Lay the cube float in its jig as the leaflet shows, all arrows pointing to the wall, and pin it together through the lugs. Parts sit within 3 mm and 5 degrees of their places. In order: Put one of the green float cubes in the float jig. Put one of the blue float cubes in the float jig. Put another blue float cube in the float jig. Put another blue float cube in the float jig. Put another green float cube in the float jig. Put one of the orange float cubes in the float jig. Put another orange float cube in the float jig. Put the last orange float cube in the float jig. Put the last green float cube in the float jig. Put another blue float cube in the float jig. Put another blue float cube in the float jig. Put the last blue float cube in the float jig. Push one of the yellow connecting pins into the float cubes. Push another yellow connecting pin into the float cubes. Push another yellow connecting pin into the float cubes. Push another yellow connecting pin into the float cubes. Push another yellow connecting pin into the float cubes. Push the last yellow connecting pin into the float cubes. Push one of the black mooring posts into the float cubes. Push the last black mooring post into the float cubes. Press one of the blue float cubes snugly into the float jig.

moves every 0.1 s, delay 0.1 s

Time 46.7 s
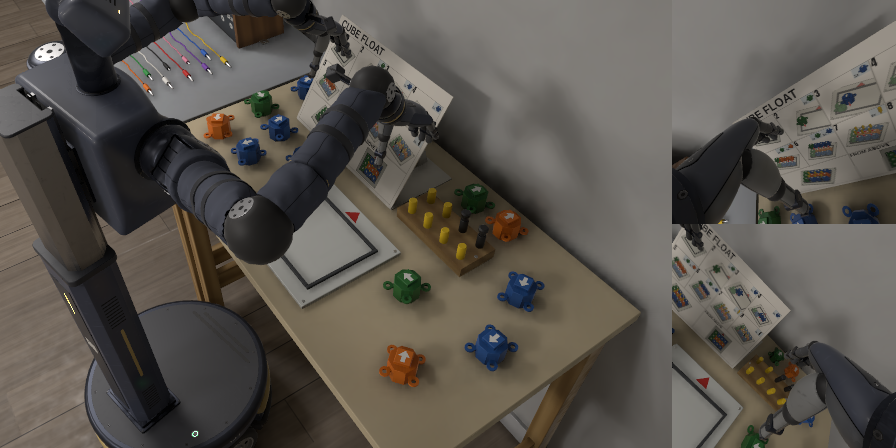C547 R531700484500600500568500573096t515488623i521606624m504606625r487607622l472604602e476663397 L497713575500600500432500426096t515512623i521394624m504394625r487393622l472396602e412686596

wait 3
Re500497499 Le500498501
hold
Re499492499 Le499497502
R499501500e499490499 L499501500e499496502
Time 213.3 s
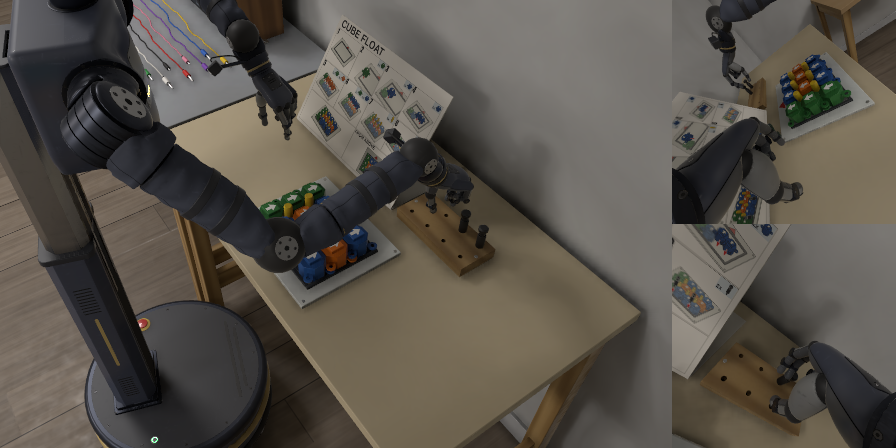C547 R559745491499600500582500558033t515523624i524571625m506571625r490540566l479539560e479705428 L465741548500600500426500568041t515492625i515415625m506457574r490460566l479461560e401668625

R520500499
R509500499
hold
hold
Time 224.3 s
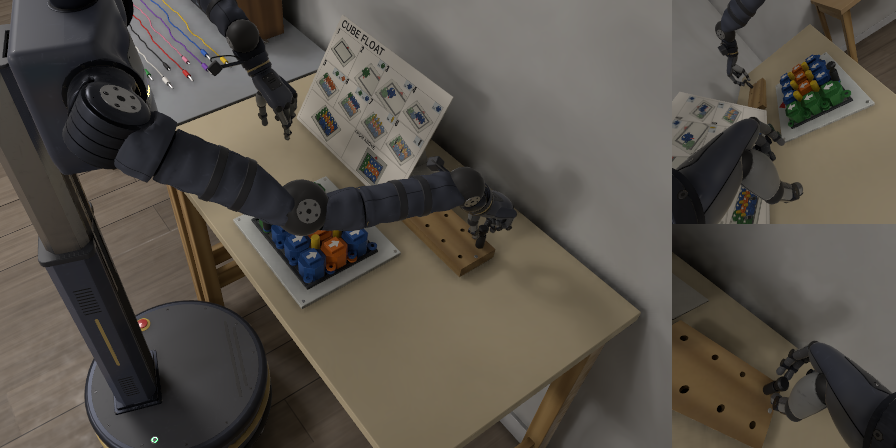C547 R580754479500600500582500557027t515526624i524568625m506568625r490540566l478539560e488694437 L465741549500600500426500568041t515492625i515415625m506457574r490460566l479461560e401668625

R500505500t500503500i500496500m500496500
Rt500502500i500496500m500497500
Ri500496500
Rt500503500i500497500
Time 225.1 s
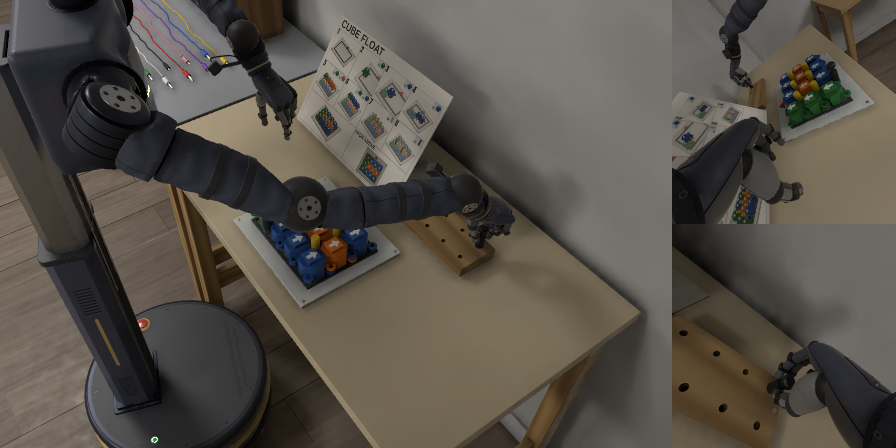C547 R580757479500600500582500557013t516533624i524560625m506560625r490540565l479539559e488694439 L465741549500600500426500568041t515492625i515415625m506457574r490460566l479461560e401668625

Rt501514496i499493498m500493497r500500497l501500497
R500499500t501514496i499492498m500492498r500500497
R499495500i499491498r500500497l500500498
R499489499m500492497r500500497l500500498
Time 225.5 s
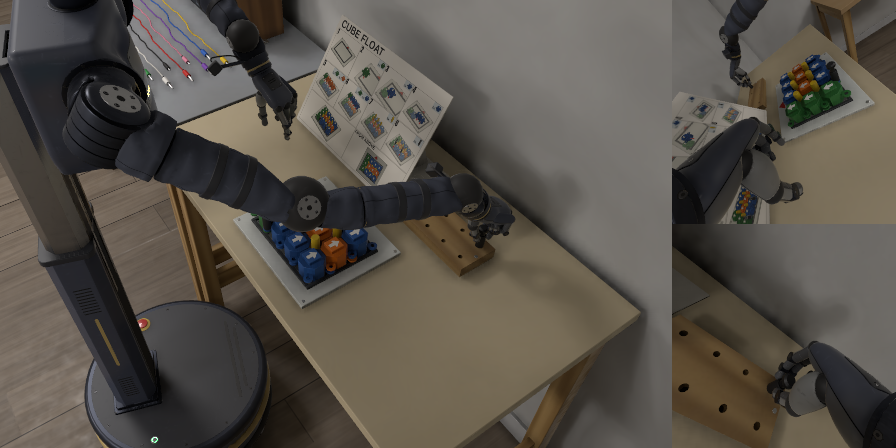C547 R580757479500600500582500557011t516534624i523560625m506560625r490540561l479539555e488694439 L465741549500600500426500568041t515492625i515415625m506457574r490460566l479461560e401668625

R497477499501499500500t500513496i499493498m500493497l500500498
R491467498501496500500t500511496i499495498m500495497r500501497l500501498
R477467497500490500500t500509497i499496499m500496498l500501498
R463473495500484500500t500508498
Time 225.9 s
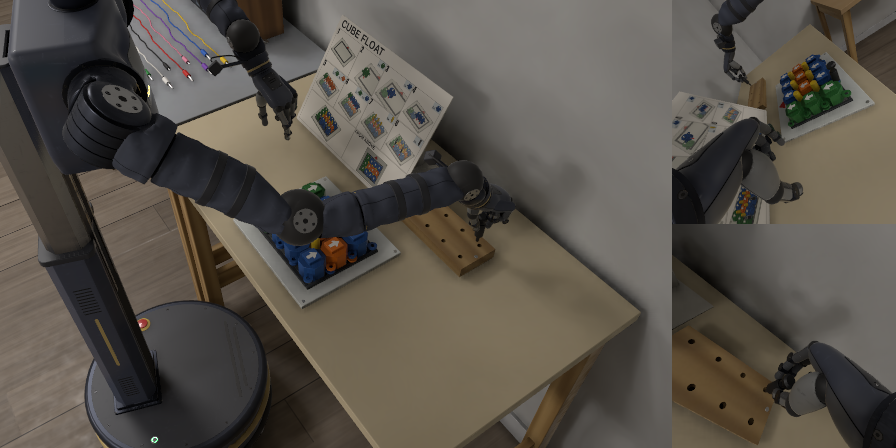C547 R577746479501600500579499561011t515533624i524560625m506560625r490540558l479540553e487695433 L465741549500600500426500568041t515492625i515415625m506457574r490460566l479461560e401668625

R450485493500478501500r500501499l500501499
R443494492500474501500l500501499
R441499492500473501500r499501499
R441501492500473501500t500508498i500497499r499501499l500501499e478505463
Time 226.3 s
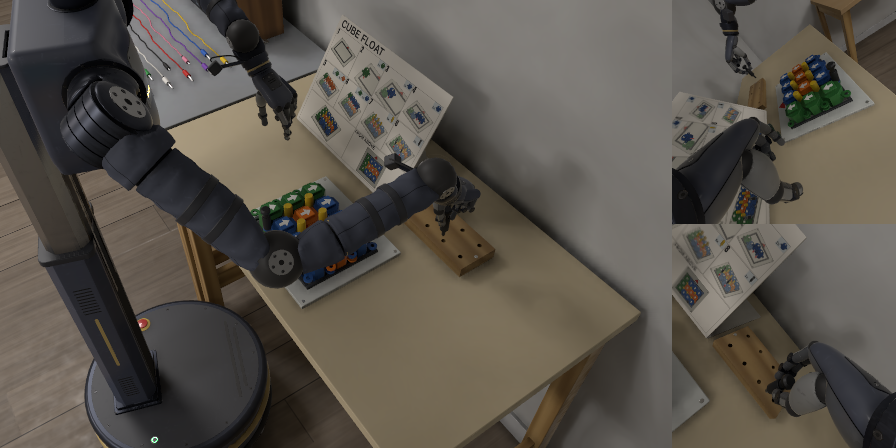C547 R555740475501600500555500584012t515533624i523560625m507560625r490541557l478541551e478702415 L465741548500600500426500568041t515492625i515415625m506457574r490460566l479461560e401668625

R440501492500473501500t500507498m499496499
R440501492500473501500r500502499
R440501492501473502500m500497499r500501500
R440501493501472502500t500506498l500500501
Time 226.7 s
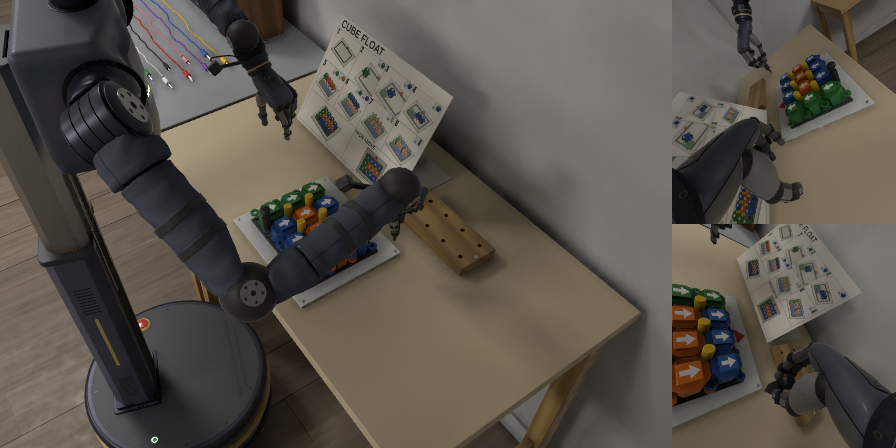C547 R529740472502600500517500598012t515533624i524560625m506560625r490543556l478542551e468704400 L465741548500600500426500568041t515492625i515415625m506457574r490460566l479461560e401668625

R441501493500472501500i499498499r500500501
R441501492500473501500t500505498
R440500492500473501500t500506498
R441500492500474501500t500508498i499496499m499496498l501500500
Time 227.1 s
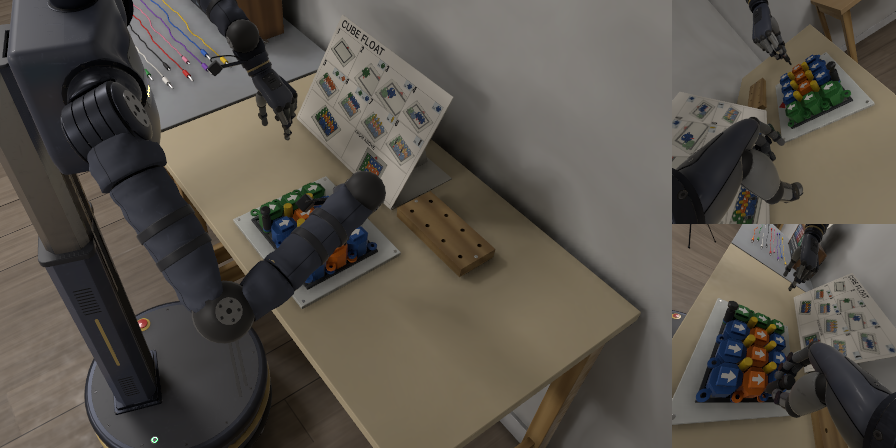C547 R503740469501600500477500597013t515532624i524560625m507560625r490543557l478542552e460702389 L465741549500600500426500568041t515492625i515415625m506457574r490460566l479461560e401668625

R447501493500476501500t500511497i499495498m499495497
R456502494500479501500t500512496m500494497r500500499
R471502497500486502500t500512497
R485502499500493502500i499494499m500494498l500500499
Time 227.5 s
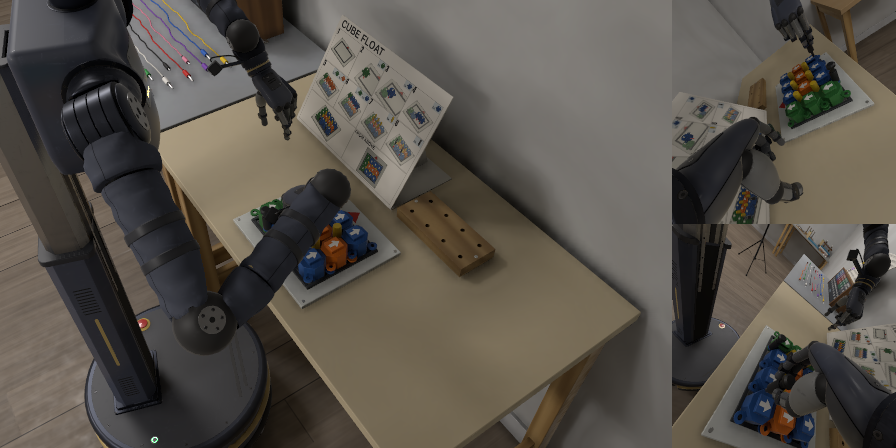C547 R483740466501600500448501586011t515533624i523560625m506560625r490543557l478542552e454700383 L465741548500600500426500568041t515492625i515415625m506457574r490460566l479461560e401668625

R495501499t501513496i499494498m499493497
hold
R500500500t501511496m500494497
Rt500509497i499495499m500495498
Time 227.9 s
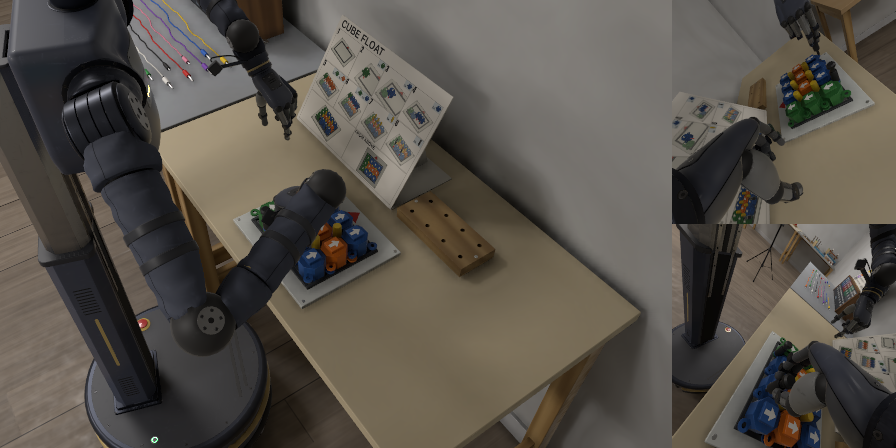C547 R479741465500600500443500582011t515534624i524560625m506560625r490543556l478542551e454699382 L465741548500600500426500568041t515492625i515415625m506457574r490460566l479461560e401668625

hold
Rt500511497
hold
hold
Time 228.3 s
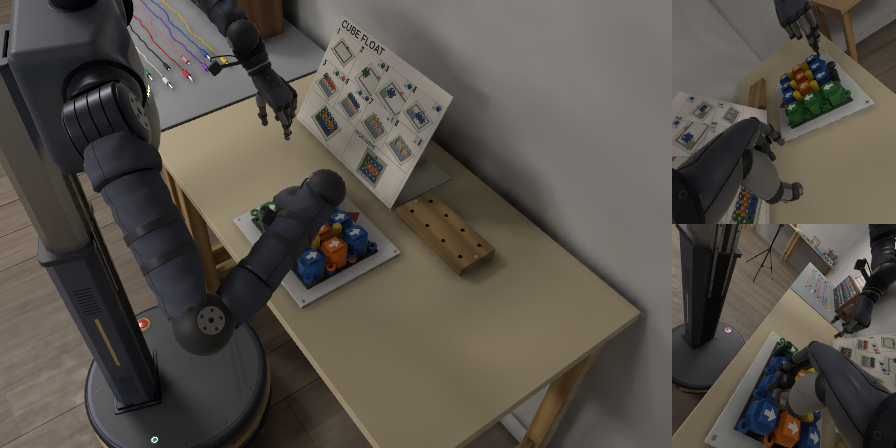C547 R479741465500600500443500582011t515533624i524560625m506560625r490543556l478542551e454700382 L465741549500600500426500568041t515492625i515415625m506457574r490460566l479461560e401668625

R500506499501500499500t501509497
R500512499501500498500t501508497i499496498
R499515499t500507498
R499515500500500499500m500496498
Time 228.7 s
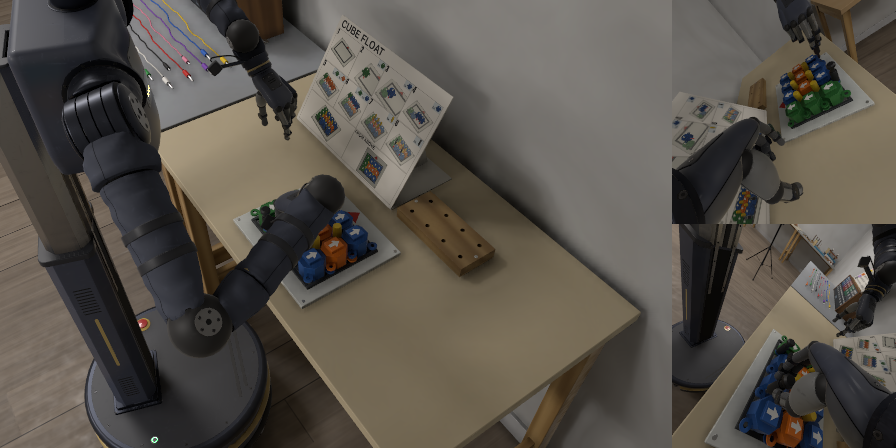C547 R479744465501600501443500582012t515533624i523560625m506560625r490543556l478542551e452700382 L465741548500600500426500568041t515492625i515415625m506457574r490460566l479461560e401668625

R500513500t501511497i500495499m500495498
R500511500t501513497m500494498
R500511500t501513496i499494498
R500511500m500493497
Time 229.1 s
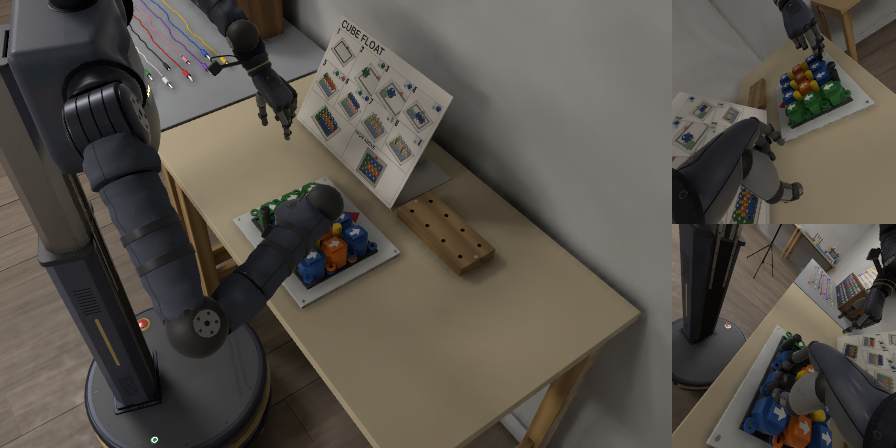C547 R479750465502600501443500582011t515534624i524560625m506560625r490543556l478542551e451702382 L465741549500600500426500568041t515492625i515415625m506457574r490460566l479461560e401668625

R500510500t500510497i499495498m500494497
R500507500t500508498m500494498
R500504500i499496499m500495498
hold
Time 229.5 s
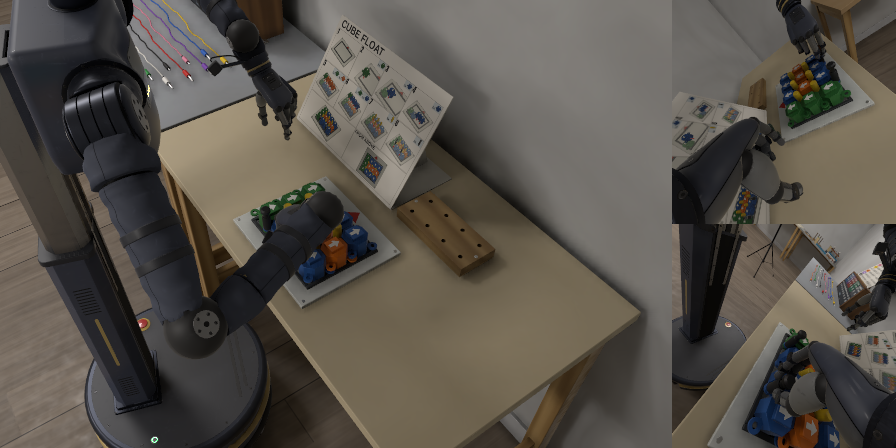C547 R479754465502600501443500582011t515533624i524559625m506559625r490543556l478542551e450703383 L465741548500600500426500568041t515492625i515415625m506457574r490460566l479461560e401668625

Ri499497499m500496498
R500501500t500507498
Rt500505499i500498500m500497499
Rt500502500i500499500m500499500
R500500500t500499500i500501500m500501500
R500499500t500498500i500502500m500502500
R500498499t500497500i500504500m500503500
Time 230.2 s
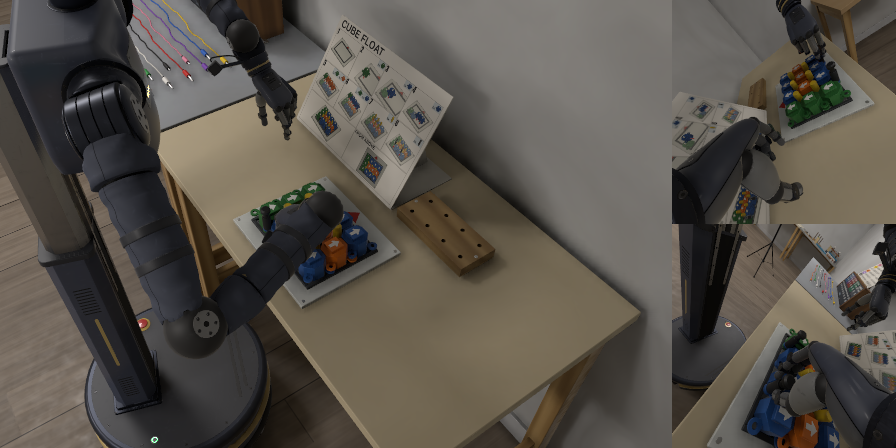C547 R479754465502600501443500582014t515532625i524560625m506561625r490543556l478542551e450703383 L465741548500600500426500568041t515492625i515415625m506457574r490460566l479461560e401668625

R500494499t500496500i500505500m500504500
R500487500499500501500t500492500i500509500m500509500r500500503l500498504
R501474500499501502500r500499504l500499503
R502463500500503501500r500498507l501498506
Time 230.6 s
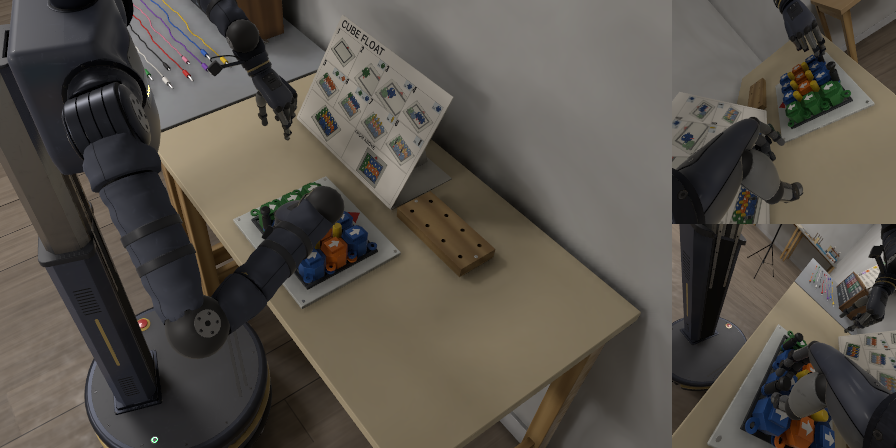C547 R479749465501600500443500582027t515526624i524568625m506567625r490542557l478541552e451702383 L465741548500600500426500568041t515492625i515415625m506457574r490460566l479461560e401668625

R507457497500511500500r500499504
R513455494500520500500r500501504l500500503
R518455491500529501500r500500502l500500502
R523458489500535501500r500500502l500500502e494477481
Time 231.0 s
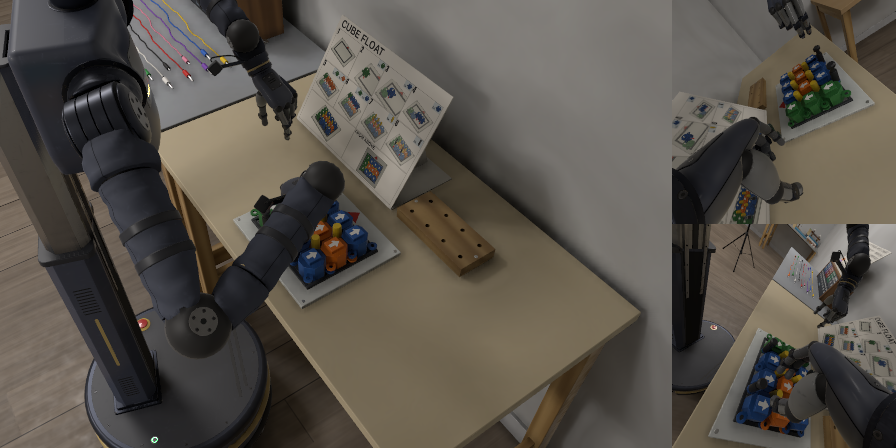C547 R484730463501600500463500593033t514523624i524571625m506571625r490542563l478540557e453695378 L465741549500600500426500568041t515492625i515415625m506457574r490460566l479461560e401668625

R525465489500538500500e492478483
R525474489500538500500r500499501e491480485
R522486490500534500500r500499501
R518496492500529500500
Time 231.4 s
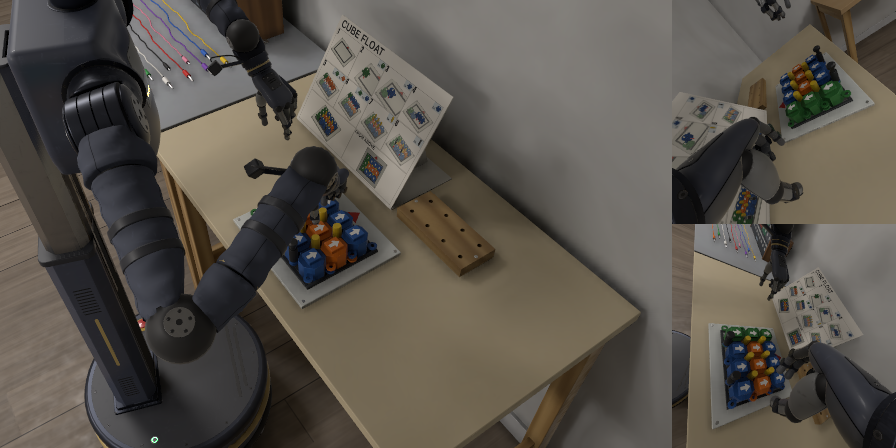C547 R493717459500600500512500599033t514523624i524571625m506571625r490541565l478540559e450685371 L465741548500600500426500568041t515492625i515415625m506457574r490460566l479461560e401668625

R513500495501520500500
R507500497501510499500
R502500499500504500500
R500500500499501500500
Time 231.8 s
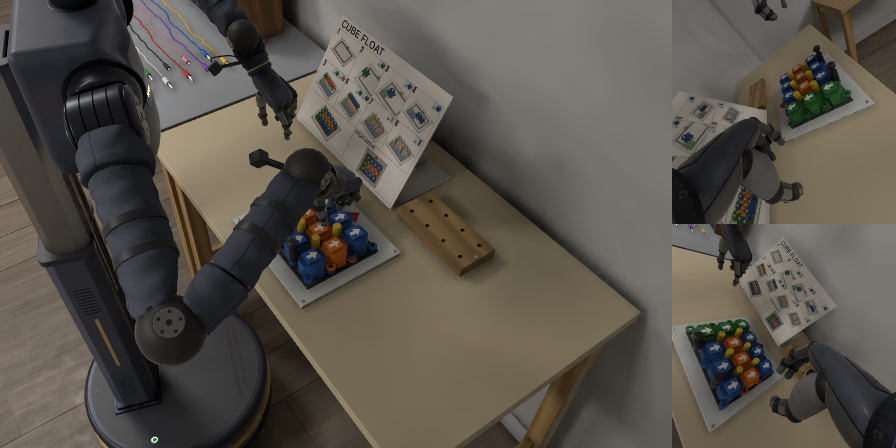C547 R499716456500600501542499591033t514523624i524571625m506571625r490540566l478540559e448683368 L465741548500600500426500568041t515492625i515415625m506457574r490460566l479461560e401668625

hold
hold
hold
R500503503500501500500t501498500i500503500m500503500
R501508508500503500500
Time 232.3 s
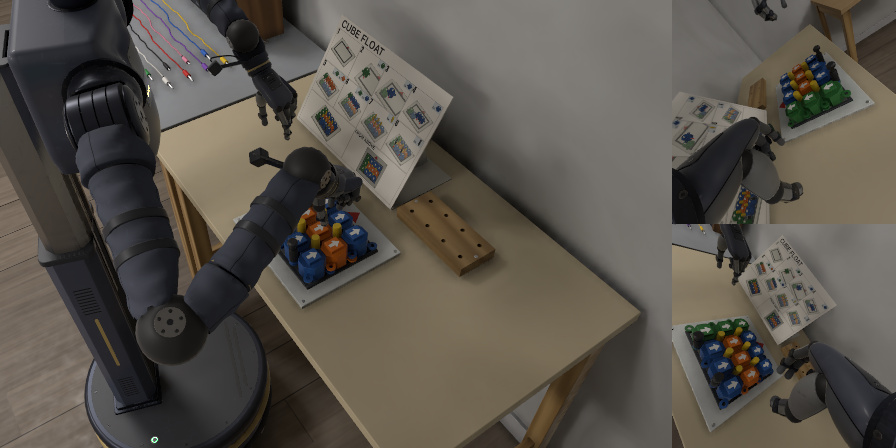C547 R499716456500600500543500590033t514523624i524571625m506571625r490540566l478540559e448683369 L465741549500600500426500568041t515492625i515415625m506457574r490460566l479461560e401668625

R503518520500508500500
R505527532500514500500t500499500
R506532544500519500500
R507534551500521499500
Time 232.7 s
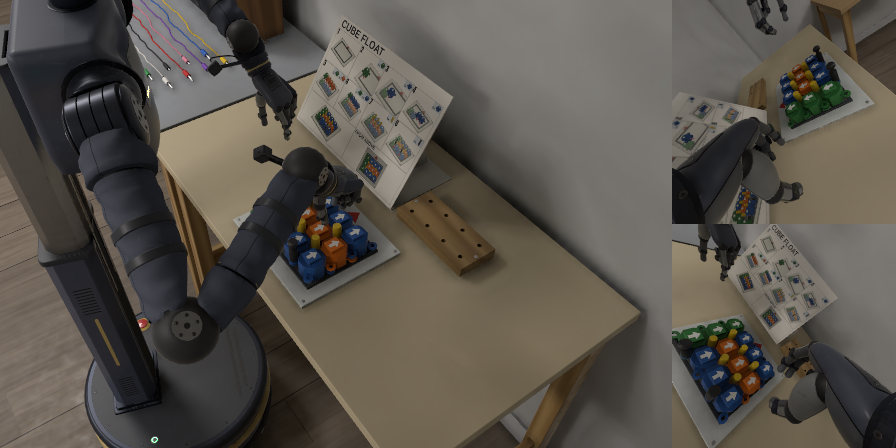C547 R500724465500600500553500585038t515521624i524574625m506574625r490540566l478540559e451694376 L465741548500600500426500568041t515492625i515415625m506457574r490460566l479461560e401668625

R506534552500521499500
R505534547500520499500
R504533534500515499500
R502530520500509499500
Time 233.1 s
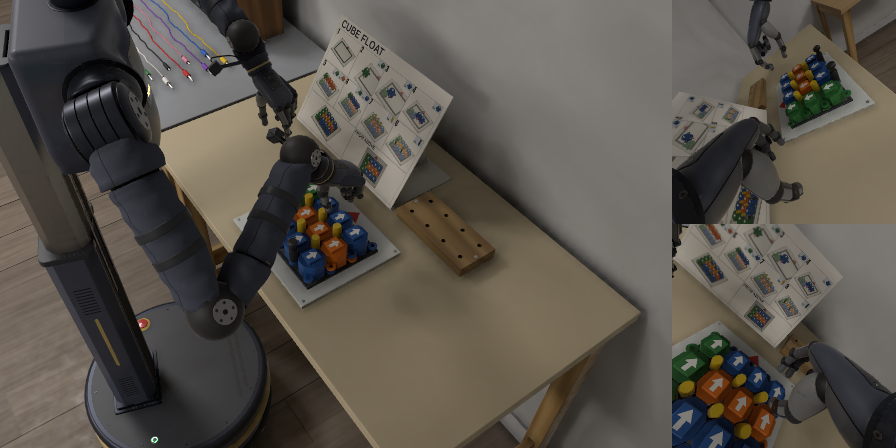C547 R503739486500600500577500564038t515521624i524574625m506574625r490540566l478540559e454715400 L465741549500600500426500568041t515492625i515415625m506457574r490460566l479461560e401668625

R501521508
R500512502
hold
hold
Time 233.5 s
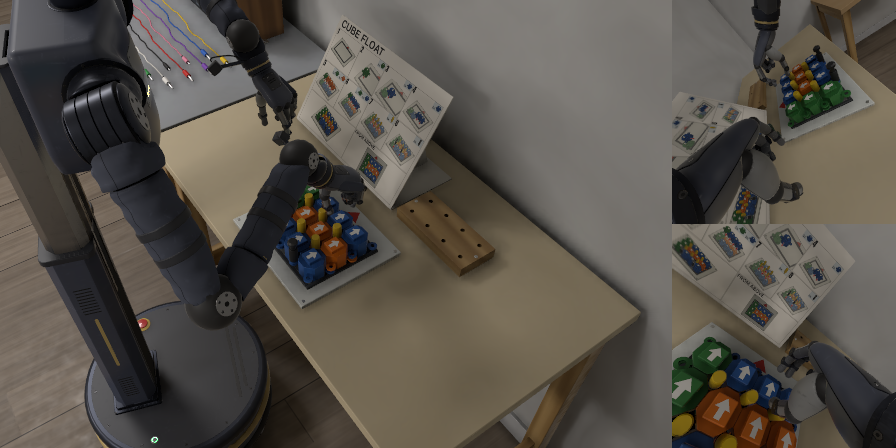C547 R504748491500600500582500558038t515521624i524574625m506574625r490540566l478540559e451720406 L465741548500600500426500568041t515492625i515415625m506457574r490460566l479461560e401668625

R500500500500501500500
hold
hold
hold
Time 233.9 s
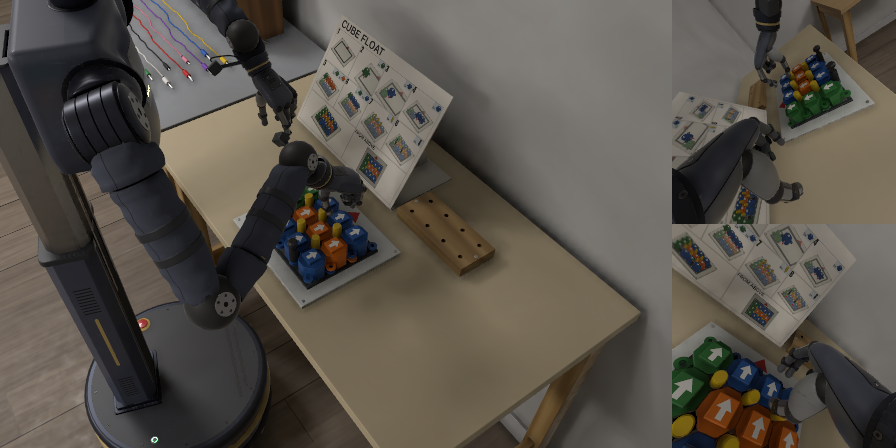C547 R504749492500600500582500557038t515521624i524574625m506574625r490540566l478540559e451720406 L465741549500600500426500568041t515492625i515415625m506457574r490460566l479461560e401668625

hold
R500508500
R500516500
R500516500
R500512500t500501500
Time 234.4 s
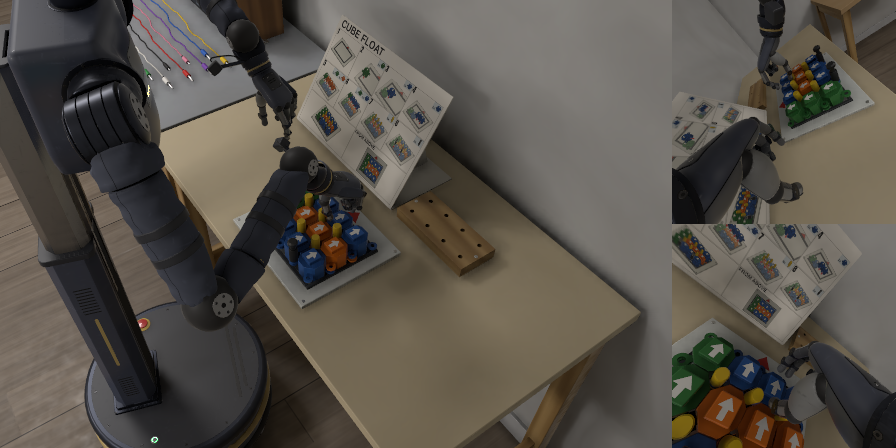C547 R504752492500600500582500557038t515521624i524574625m506574625r490540566l478540559e449720406 L465741549500600500426500568041t515492625i515415625m506457574r490460566l479461560e401668625

R500508500t500505500i499497500m500498500
R500504500t500501500i500498500
R500502500t500504500i500498500
Rt500498500
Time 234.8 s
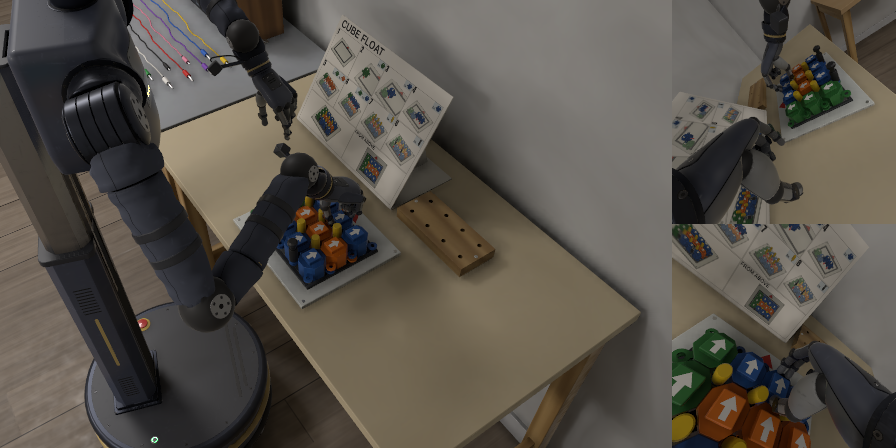C547 R504756492500600500582500557034t515523624i524572625m506572625r490540566l478540559e448721406 L465741549500600500426500568041t515492625i515415625m506457574r490460566l479461560e401668625

Rt500503500i500496500m500496500
Rt500504500i500495500m500495500
hold
Rt500503499i499499499m500500499
Rt500508498i499497499m500498499r500500498l501500498
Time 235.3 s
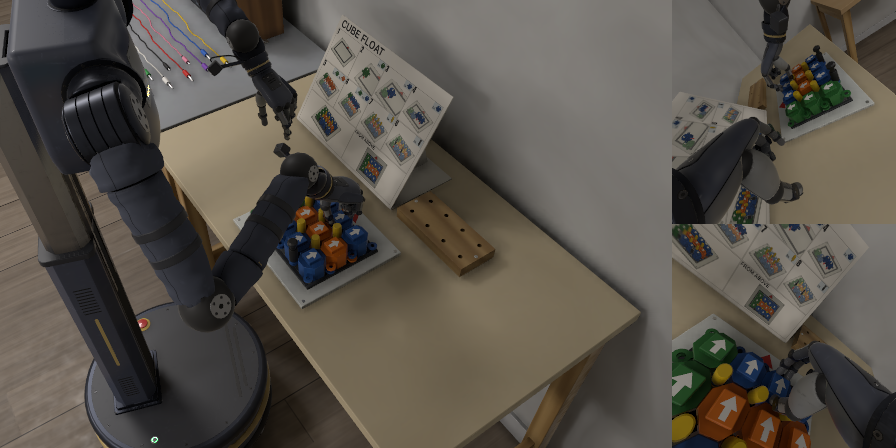C547 R504756492500600500582500557030t515524624i524569625m506569625r490540566l478540559e448721406 L465741549500600500426500568041t515492625i515415625m506457574r490460566l479461560e401668625

Rr500500497
Rt501508498i500496499m500496499l501501497
Rr500500497
Rr500500497l500500498
R500500499l500500498
Rr500500497l500500498
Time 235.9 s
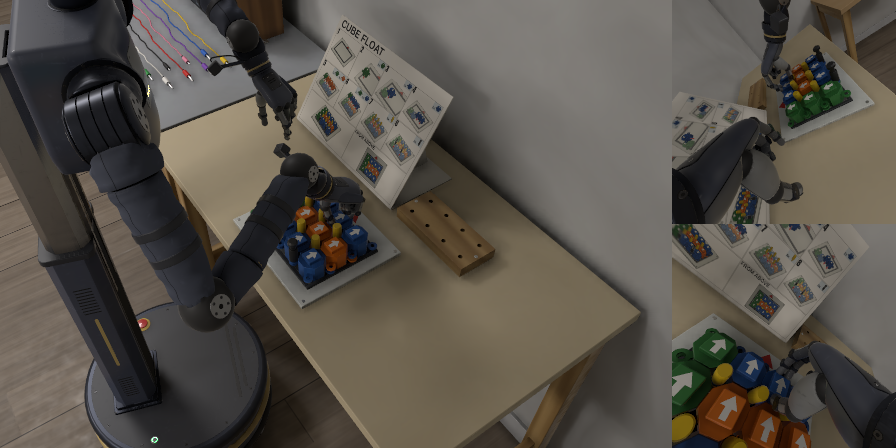C547 R504756492500600500582500557028t515525624i524569625m506569625r490540561l479540556e448721406 L465741548500600500426500568041t515492625i515415625m506457574r490460566l479461560e401668625

R501500499
R501500499r500501497l500501498
hold
hold
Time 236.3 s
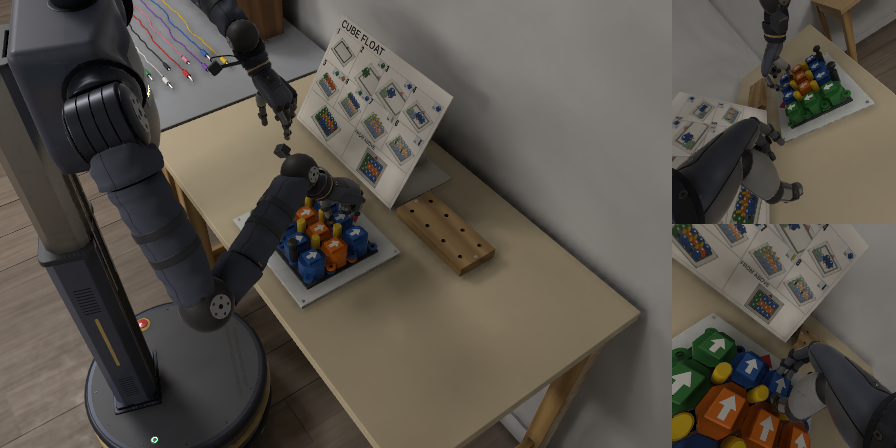C547 R504756491500600500582500557028t516525624i524569625m506569625r490541558l479541553e448721406 L465741549500600500426500568041t515492625i515415625m506457574r490460566l479461560e401668625

Rt500508499r499501499l500501498
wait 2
Rt500504499i500498499m500498499l500499500
Rt500500499i500499500m500499500r501500500l500499501
Rt500498500i500501500m500502500
Rt500497500i500503500m500503500
Rt500497500i500504500m500504500
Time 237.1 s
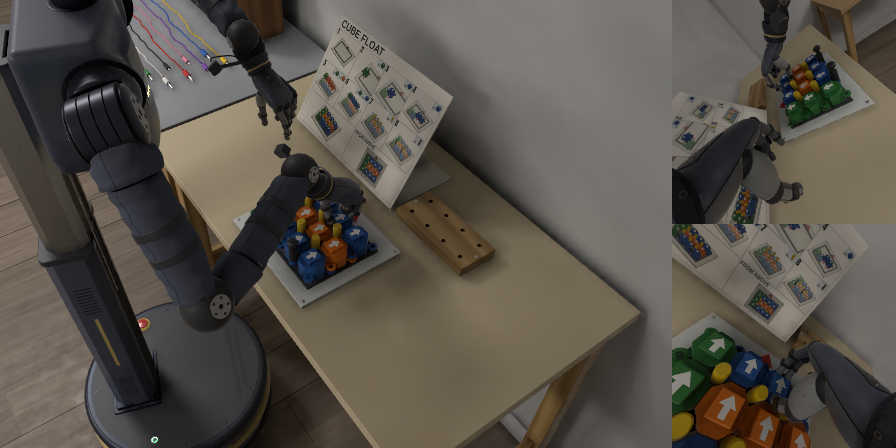C547 R504756491500600500582500557030t516524624i524569625m506569625r490542557l478541552e448721406 L465741549500600500426500568041t515492625i515415625m506457574r490460566l479461560e401668625

Ri500503500
Rt500498500i500501500
Rr500499502l501500501
R500498500
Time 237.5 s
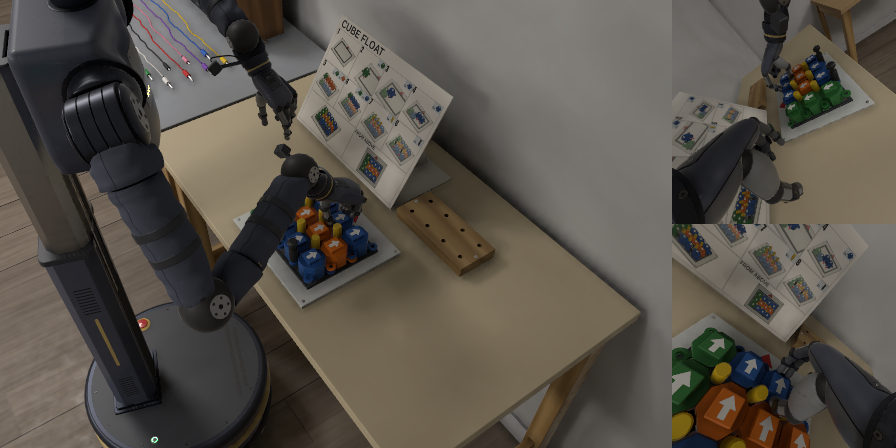C547 R504756491500600500582500557036t515522624i524573625m506573625r491542557l478541552e448721406 L465741549500600500426500568041t515492625i515415625m506457574r490460566l479461560e401668625

R500495500
R500489499t500499500r499500502l500500502
R500482499i500501500r500499503l500499504
R500474499500498500500r500498503
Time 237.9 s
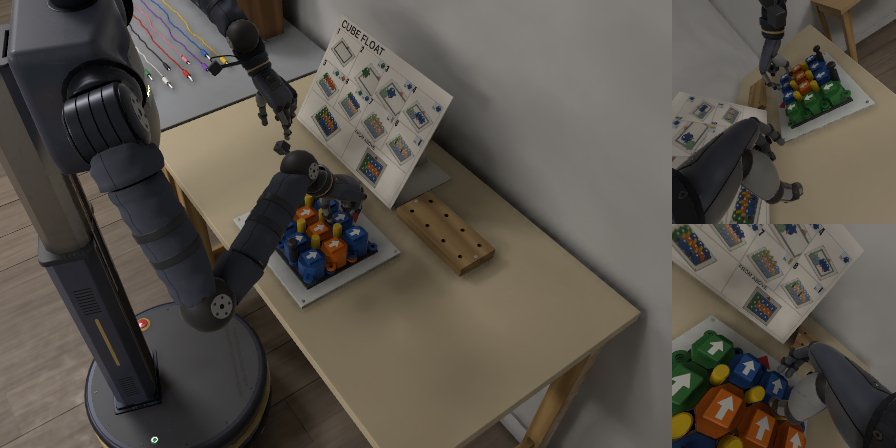C547 R504753491500600500582500557037t515521624i524573625m506573625r490541559l478541554e449720406 L465741549500600500426500568041t515492625i515415625m506457574r490460566l479461560e401668625

R500469497500494501500r500498503l500500503
R501466492500491501500t500491500i500509500m500509500r500500502l500500502
R502466487500490500500t500488500i500512500m500512500r500500502
R502468481500489500500l500500501
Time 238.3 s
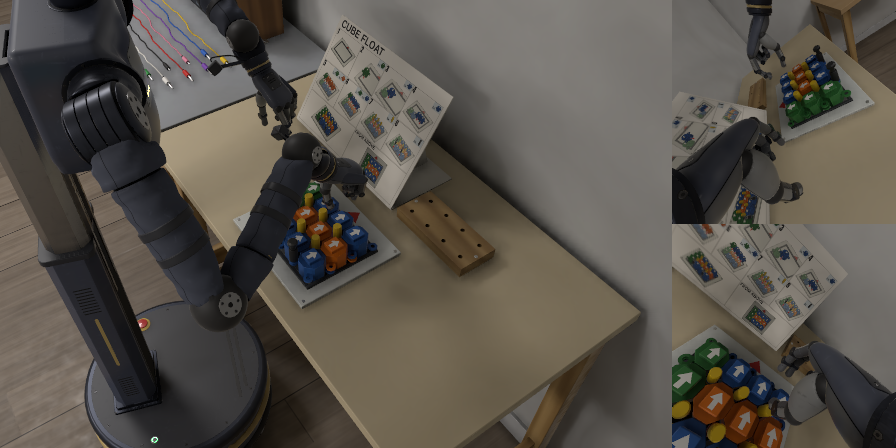C547 R504739489500600500576500565046t515517624i524578625m506578625r490539563l478540557e454716403 L465741549500600500426500568041t515492625i515415625m506457574r490460566l479461560e401668625

R503470475500489500500r500500502l500500501
R503473470500490501500r499501502l501499502
R504476465500490501500
R505478462501491500500r500501501
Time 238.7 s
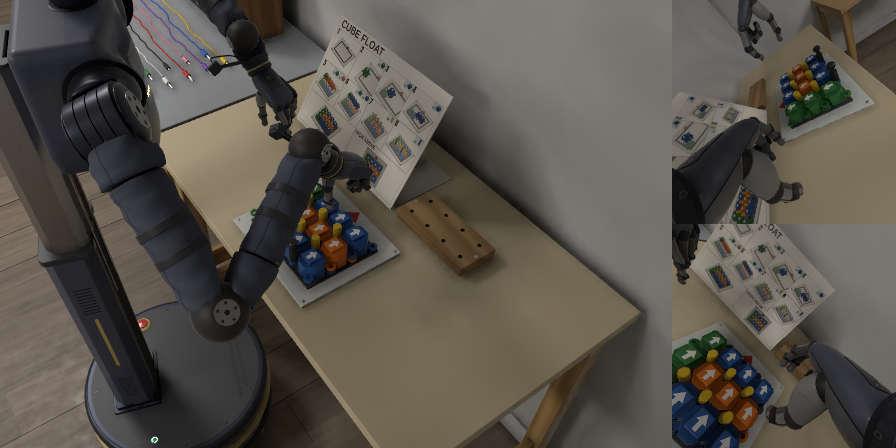C547 R506726477500600500565500576062t515509624i524585625m506585625r490539565l479540559e458707392 L465741549500600500426500568041t515492625i515415625m506457574r490460566l479461560e401668625

R505482459501491500500
R504486459500492501500
R504488462500493501500
R504491469500495500500e487477479
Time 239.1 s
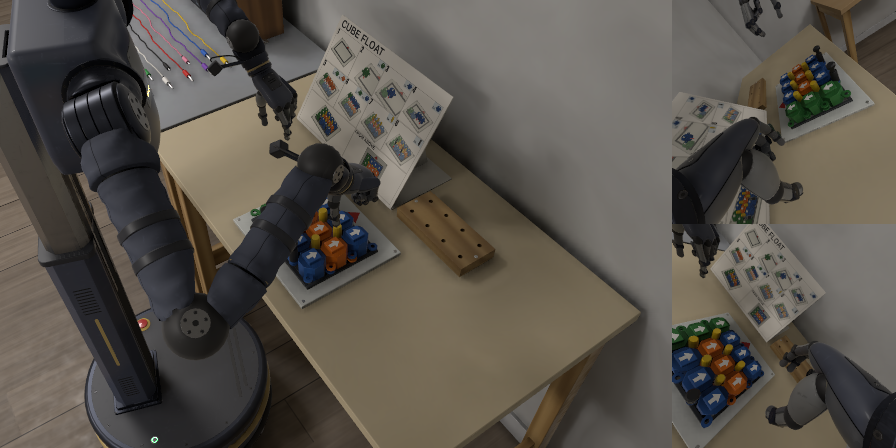C547 R508718459500600501554500584062t515508624i524585625m506585625r490540566l479539560e453692376 L465741548500600500426500568041t515492625i515415625m506457574r490460566l479461560e401668625

R503494478500497500500
R501497488499498500500
R501499495499499500500
hold
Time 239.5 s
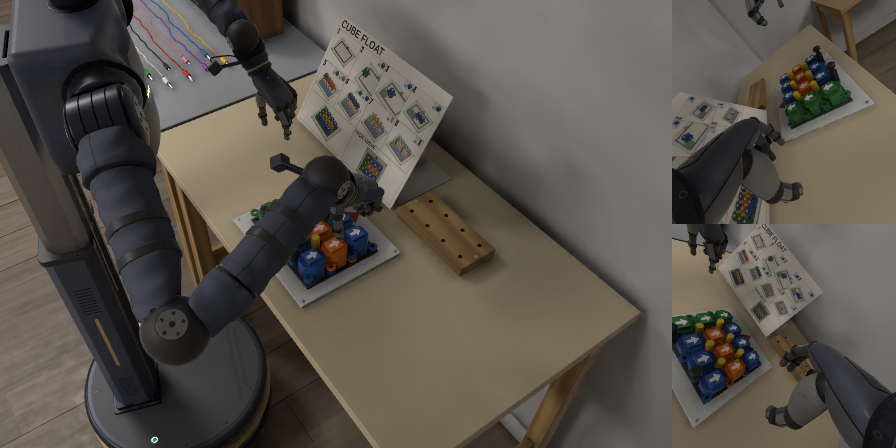C547 R509716451501600500550500587062t515508624i524585625m506585625r490540566l479539560e449685370 L465741548500600500426500568041t515492625i515415625m506457574r490460566l479461560e401668625

hold
hold
hold
hold
